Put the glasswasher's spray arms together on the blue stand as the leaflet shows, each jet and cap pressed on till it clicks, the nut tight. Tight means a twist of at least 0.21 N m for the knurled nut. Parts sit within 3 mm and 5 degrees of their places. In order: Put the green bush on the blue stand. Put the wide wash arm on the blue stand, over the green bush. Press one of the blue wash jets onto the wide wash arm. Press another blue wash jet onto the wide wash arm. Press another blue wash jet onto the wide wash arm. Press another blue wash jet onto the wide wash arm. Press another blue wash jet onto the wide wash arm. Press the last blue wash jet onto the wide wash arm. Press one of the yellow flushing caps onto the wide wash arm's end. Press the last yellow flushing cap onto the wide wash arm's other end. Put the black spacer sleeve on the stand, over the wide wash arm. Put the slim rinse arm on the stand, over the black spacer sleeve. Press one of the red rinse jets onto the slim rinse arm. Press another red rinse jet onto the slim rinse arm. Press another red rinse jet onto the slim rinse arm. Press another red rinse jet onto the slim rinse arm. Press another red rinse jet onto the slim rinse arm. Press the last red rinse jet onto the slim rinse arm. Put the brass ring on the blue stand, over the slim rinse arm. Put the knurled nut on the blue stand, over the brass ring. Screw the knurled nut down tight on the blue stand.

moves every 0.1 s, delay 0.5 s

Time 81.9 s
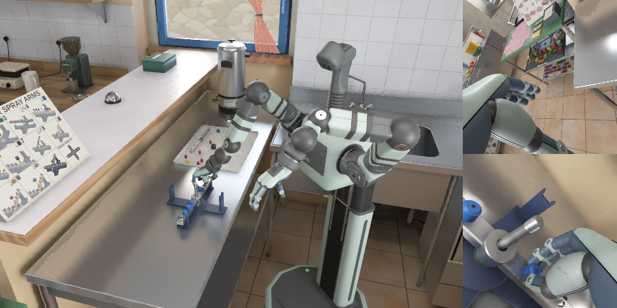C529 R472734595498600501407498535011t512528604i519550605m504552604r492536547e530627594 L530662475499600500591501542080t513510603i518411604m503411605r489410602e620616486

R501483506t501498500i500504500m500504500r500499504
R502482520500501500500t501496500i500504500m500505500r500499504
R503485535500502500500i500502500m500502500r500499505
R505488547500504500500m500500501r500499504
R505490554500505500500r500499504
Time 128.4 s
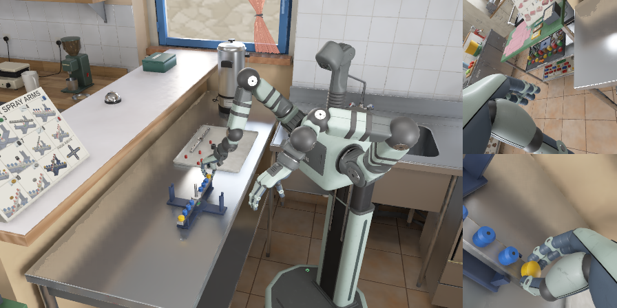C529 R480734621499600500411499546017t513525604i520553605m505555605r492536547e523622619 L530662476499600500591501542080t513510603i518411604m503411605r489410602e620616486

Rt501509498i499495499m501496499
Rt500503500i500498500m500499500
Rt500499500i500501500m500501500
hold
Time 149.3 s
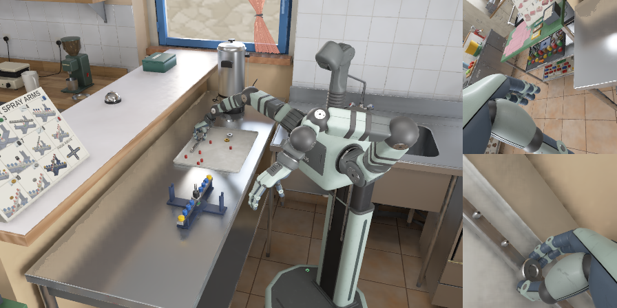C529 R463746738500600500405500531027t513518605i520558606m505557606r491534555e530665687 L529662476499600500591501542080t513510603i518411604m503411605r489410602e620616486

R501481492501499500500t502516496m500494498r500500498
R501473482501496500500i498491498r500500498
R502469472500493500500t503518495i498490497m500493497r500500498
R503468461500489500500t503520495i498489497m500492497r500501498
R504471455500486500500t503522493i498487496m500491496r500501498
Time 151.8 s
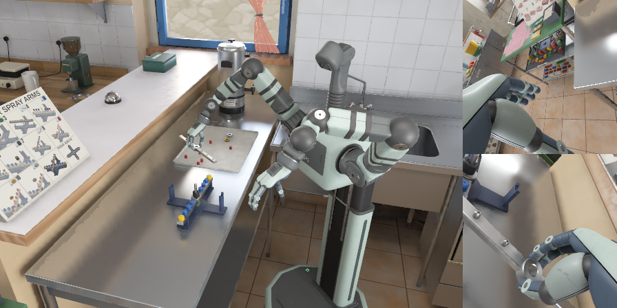C529 R465710639499600500422500438023t513520604i521556606m505556605r491535547e528616636 L530662476499600500591501542080t513510603i518411604m503411605r489410602e620616486

R503498446500485501500
R503500447499485501500
R503503454499487500500
R502505462500489500500
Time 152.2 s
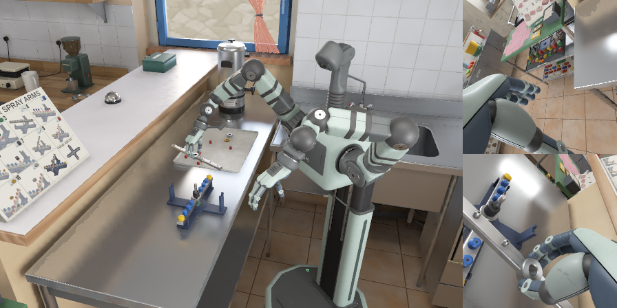C529 R465707619499600500436500424023t513520604i521556606m505556605r491535547e529616628 L529662476499600500591501542080t513510603i518411604m503411605r489410602e620616486

R501509473500492500500
R501511483499495500500
R501507492
R501502498500499501500
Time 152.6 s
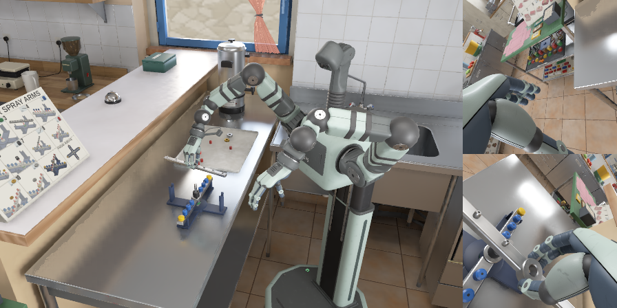C529 R466707596499600500455500411023t513520604i521556606m505556605r491535547e528618619 L530662476499600500591501542080t513510603i518411604m503411605r489410602e620616486

R502499501
R502499502500500500500
hold
R503504505498500499500
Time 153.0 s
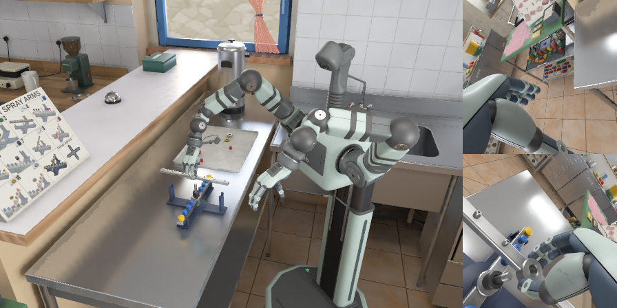C529 R466711583499600500466500406023t513520604i521556606m505556605r491535547e524622613 L530662476499600500591501542080t513510603i518411604m503411605r489410602e621616486

R506508508496500498500t502521494i497486496m500491497r500501499
R505511507
R502511503
R501509501
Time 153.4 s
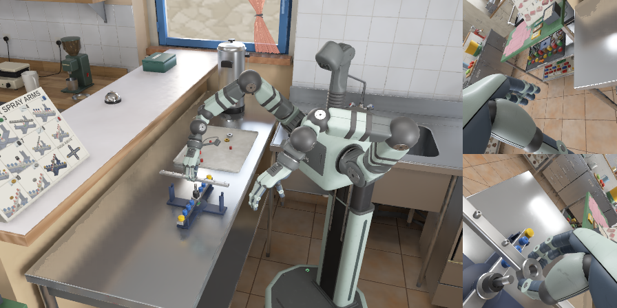C529 R466711582499600500467500406023t513520604i521556606m505556605r491535547e524622613 L530662476499600500591501542080t513510603i518411604m503411605r489410602e621616486

R501507500
R502507500
R502507501
hold
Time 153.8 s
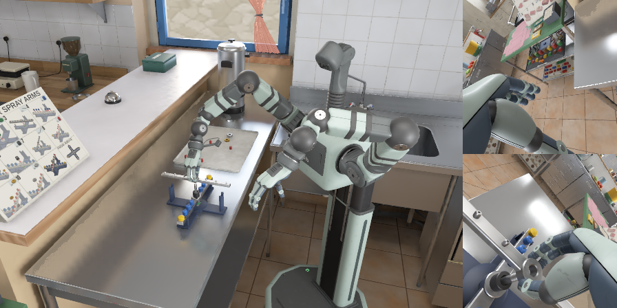C529 R468714584501600496467497406023t513520604i521556606m505556605r491536547e522623615 L530662476499600500591501542080t513510603i518411604m503411605r489410602e620616486

hold
R501499501
hold
hold
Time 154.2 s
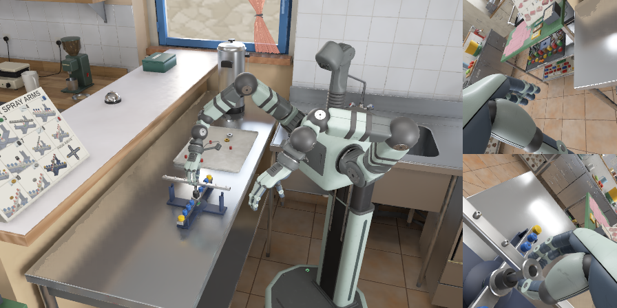C529 R468719584501600497467497406024t513520604i521556606m505556605r491536547e520626615 L530662476499600500591501542080t513510603i518411604m503411605r489410602e620616486

hold
R501500502
hold
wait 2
R501503502
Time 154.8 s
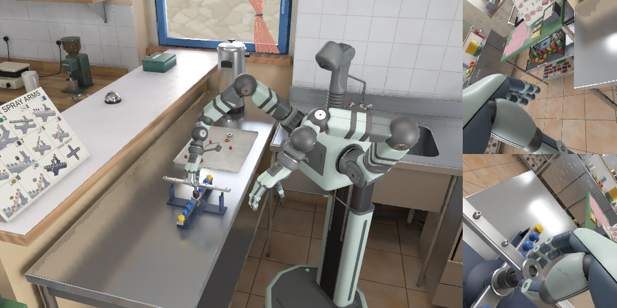C529 R468720584501600496467497406023t513520604i521556606m505556605r491536547e520626615 L530662476499600500591501542080t513510603i518411604m503411605r489410602e621616486

R500507502
R500511502
R501513502
R501511502
R501509502
R501506502
R501504502
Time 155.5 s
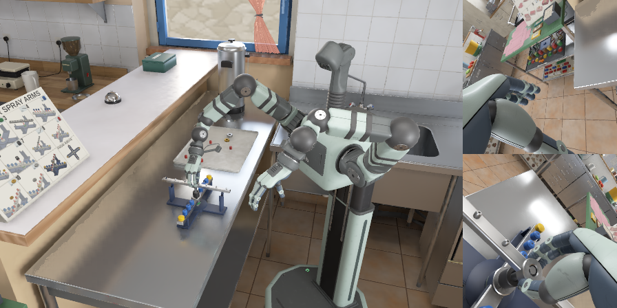C529 R468722584501600497467497406023t513520604i521556606m505556605r491536547e519628615 L530662475499600500591501542080t513510603i518411604m503411605r489410602e621616486

R501502502
hold
hold
R501501502t501511498i498492498m500495499
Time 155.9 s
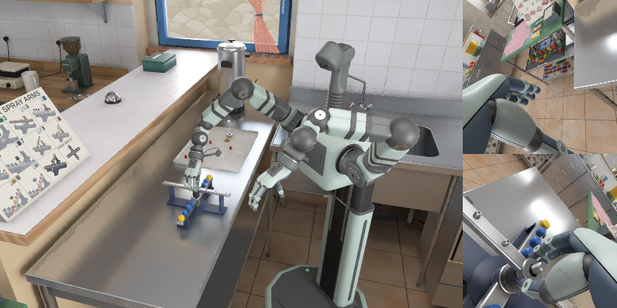C529 R468726584501600497467497406023t513520604i521556606m505556605r491536547e517630614 L530662475499600500591501542080t513510603i518411604m503411605r489410602e621616486

Rt501500500i500499500m500499500
Rt500499500i500501500m500501500
hold
Rt500499500i500501500m500501500
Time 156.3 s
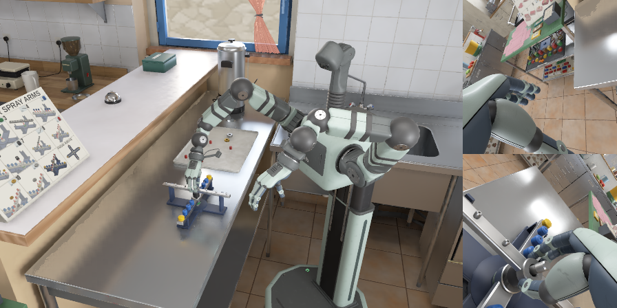C529 R468727584501600496467497406023t513521604i521556606m505557605r491536547e517630614 L530662476499600500591501542080t513510603i518411604m503411605r489410602e621616486

Rt500499500m500501500
Rt500495500i499504500m500504500
Rt500493500i499509499m500508499r500499504
Rt500495500i499509498m501508499
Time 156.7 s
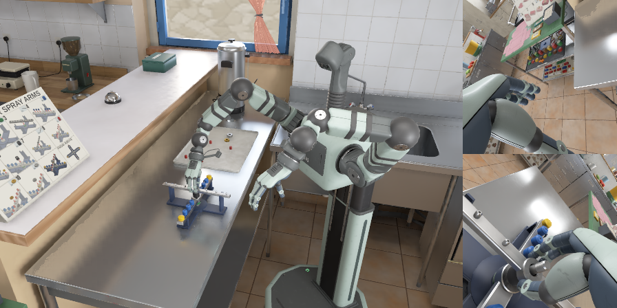C529 R468727584500600496467497406027t513519604i521558606m504558606r491536547e517630614 L530662476499600500591501542080t513510603i518411604m503411605r489410602e621616486

Rt500498500i499504499m501503500r500500505
Ri499499500r500499505
hold
R501494500m500499500r500499503
R501486501r500499502
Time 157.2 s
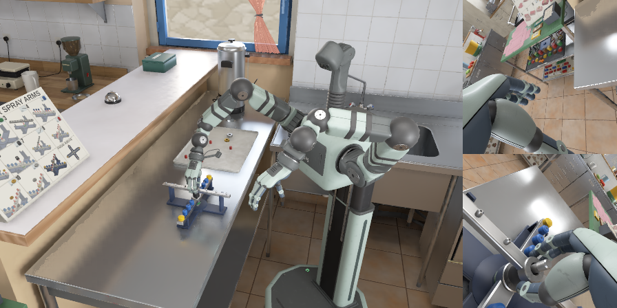C529 R468727584501600497467497406034t513515604i521563606m504562606r491536547e517631614 L530662476499600500591501542080t513510603i518411604m503411605r489410602e620616486

R501477505500502500500t500504500i500497500m500496500
R500470511500506500500t500505500i500495500m500495500
R500470520500511500500t500505500i500495500m500495500e517480505
R500475531501515500500t500504500i500494500m500494500
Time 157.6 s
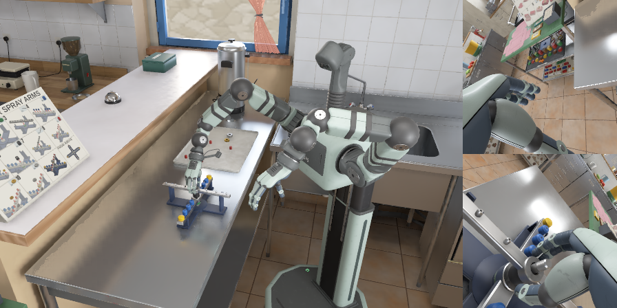C529 R468727584501600497467497406040t513513604i520566605m505566606r491535553e517631614 L530662476499600500591501542080t513510603i518411604m503411605r489410602e620616486

R500484538501517500500t500504500
R498491541500518500500t500501500i500499500m500499500
R498495543500519500500t500507499i500496499m500497499r500500499
R499499543501518500500t500501500i500499500m500499500r501500500
